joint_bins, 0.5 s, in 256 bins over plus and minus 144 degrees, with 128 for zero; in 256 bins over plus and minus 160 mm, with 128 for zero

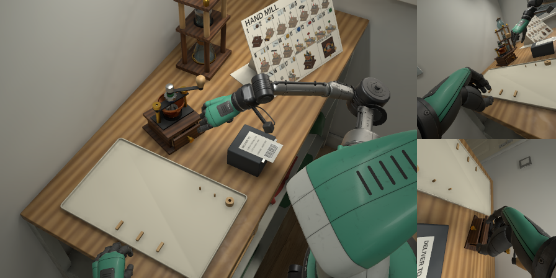R joints 125 102 -96 129 82 -59 -23, 475 -373 982, 37 -33 -87, 73 69 5, 37, tips 15 11 124, 15 83 125, 6 43 75, -10 40 66, -21 39 59. L joints 67 48 -43 95 115 -57 -34, 565 85 968, 1 -55 -83, -41 76 -51, 16, tips 15 -32 124, 21 -62 125, 4 -62 125, -13 -63 122, -28 -65 109. Torso joints 172. Base. Camera 256 473 2004, 16 -61 -78, -97 -25 -1

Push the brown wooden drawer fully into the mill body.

120 127 121 124 126 142 114 98 128 128 128 128 128 128 128 128 128 128 128 128 128 128 128 128 128 128 128 128 128 128 42 128 128 128 128 128 128 128 128 128 128 128 128 128 128 128 128 128 128 128
